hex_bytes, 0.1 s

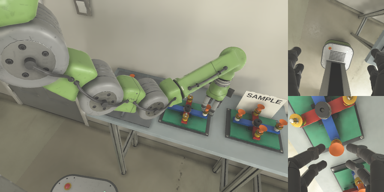R 288 617 497, 0 100 1, 63 -1 78, 38, tips 19 -27 146, 18 27 146, -18 27 146, -18 -27 146. L -431 552 645, 0 100 0, 100 0 2, 126, tips 18 74 147, 18 -74 147, -18 -74 147, -18 74 147. Base. Camera 721, 0 74 67, 100 0 0

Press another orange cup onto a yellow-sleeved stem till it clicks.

8EA8007C87FB7FE7EAB27800800800800800800800800800800800800800800800800800800000800800800800800800800800800800800800800800800
